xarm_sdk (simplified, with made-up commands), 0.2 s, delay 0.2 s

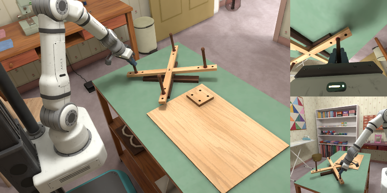R 493 279 107, 47 9 -88, -37 93 -10, 13. Base. Camera 115 -828 873, 26 71 -65, 88 -45 -14
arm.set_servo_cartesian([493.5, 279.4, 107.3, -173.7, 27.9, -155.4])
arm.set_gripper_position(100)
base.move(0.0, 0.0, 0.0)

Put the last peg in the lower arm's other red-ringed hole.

arm.set_servo_cartesian([498.7, 274.3, 128.9, -180.1, 25.4, -158.2])
arm.set_gripper_position(0)
base.move(0.1, 0.0, 0.0)
